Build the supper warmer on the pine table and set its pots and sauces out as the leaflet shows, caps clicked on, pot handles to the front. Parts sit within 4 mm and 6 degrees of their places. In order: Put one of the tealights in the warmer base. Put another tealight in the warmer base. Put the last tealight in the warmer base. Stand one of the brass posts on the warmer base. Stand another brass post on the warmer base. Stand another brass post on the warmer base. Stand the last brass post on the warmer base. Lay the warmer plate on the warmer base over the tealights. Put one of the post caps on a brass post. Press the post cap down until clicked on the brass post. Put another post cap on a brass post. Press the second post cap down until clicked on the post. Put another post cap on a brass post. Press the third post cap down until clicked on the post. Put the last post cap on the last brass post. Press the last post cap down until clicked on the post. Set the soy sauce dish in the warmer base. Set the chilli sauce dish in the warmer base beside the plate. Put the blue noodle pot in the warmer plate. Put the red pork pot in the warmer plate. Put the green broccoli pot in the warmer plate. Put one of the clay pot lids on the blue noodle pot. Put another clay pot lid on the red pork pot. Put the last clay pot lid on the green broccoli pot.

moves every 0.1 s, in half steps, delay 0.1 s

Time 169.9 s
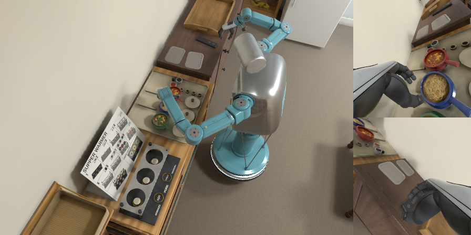C557 R593855654500600500402500517037t515521624i524573625m507573625e685829643 L485868522500600500535500406045t515483625i524424625m507423625e528833437

L535510635
L534510637
L536510638
L536510636e486498617
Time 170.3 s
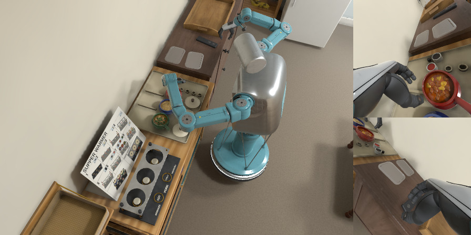C557 R593855654500600500402500517037t515521624i524573625m507573625e685829643 L492870551501600500535500406045t515483625i524424625m507423625e520835457

L535514635e496496619
L533522630e505502617
L528540610e515514602
L521552583
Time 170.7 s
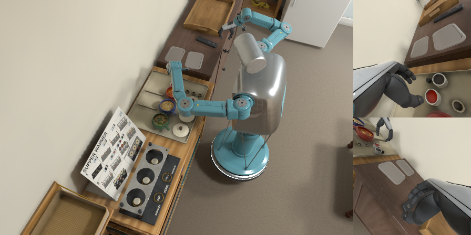C557 R593855654500600500402500517037t515521624i524573625m507573625e685829643 L499874579501600500535499406045t515483625i524424625m507423625e519834482

L511552547
L504544520
L500526504
hold
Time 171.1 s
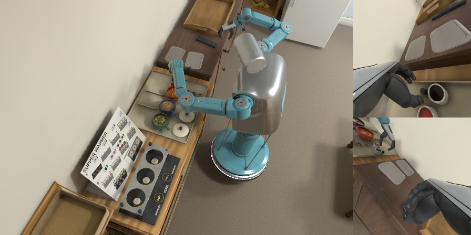C557 R593855654500600500402500517037t515521624i524573625m507573625e685829643 L501884588501600500535500406045t515483625i524424625m507423625e522839494

hold
hold
L498506499t500495500i500503500m500503500
L500510500t500492500i500505500m500505500
L500520500
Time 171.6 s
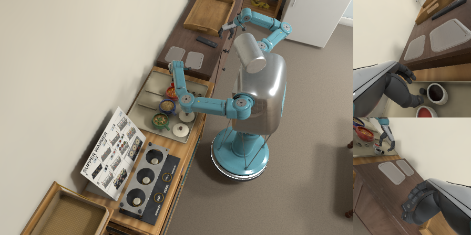C557 R593855654500600500402500517037t515521624i524573625m507573625e685829643 L501884588500600500535500406044t515483625i524424625m507424625e522840494

L500530500t500494500i500505500m500505500
L500536500t500495500i500505500m500505500
L502532501t500495500m500505500
L500524500t500495500i500505500m500505500
